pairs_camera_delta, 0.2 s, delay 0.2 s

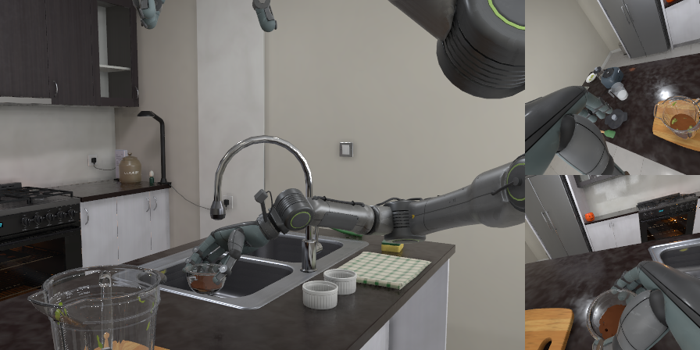R -127 219 1128, -50 74 -45, -72 -7 69, 80, tips 19 11 148, 24 111 150, 4 107 149, -15 105 145, -33 107 130. L -61 -182 581, 0 99 11, 98 -3 22, 114, tips 18 13 147, 25 -124 148, 5 -124 149, -15 -125 145, -33 -123 122. Camera 466, 0 -99 -11

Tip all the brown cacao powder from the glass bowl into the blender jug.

R: position x=-22 y=-90 z=-49 rotation rx=+1.9 ry=-15.1 rz=-1.0 grip=-15 thumb thumb_x=-1 thumb_y=+18 thumb_z=-1 index index_x=+1 index_y=-5 index_z=+1 middle middle_x=+1 middle_y=-12 middle_z=-1 ring ring_x=+0 ring_y=-1 ring_z=+0 little little_x=+0 little_y=+0 little_z=+0 | L: position x=+0 y=+0 z=+0 rotation rx=+0.1 ry=+0.0 rz=+0.1
